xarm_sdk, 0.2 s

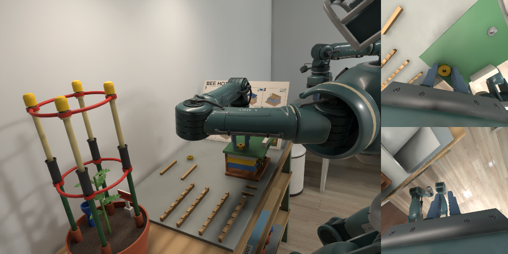R 328 -228 194, 0 1 -100, 3 -100 -1, 18. L 368 191 143, -1 0 -100, -49 -87 1, 35. Base. Camera -236 798 566, 77 -51 -37, -58 -80 -11
right.set_servo_cartesian([328.5, -228.1, 193.8, -179.4, 0.2, 1.6])
right.set_gripper_position(135)
left.set_servo_cartesian([368.5, 191.3, 142.8, 179.5, 0.5, -29.5])
left.set_gripper_position(267)
base.move(0.0, 0.0, 0.0)

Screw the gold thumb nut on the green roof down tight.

left.set_servo_cartesian([368.4, 191.3, 142.8, 180.0, 0.4, -0.5])
base.move(0.0, -0.1, 0.0)
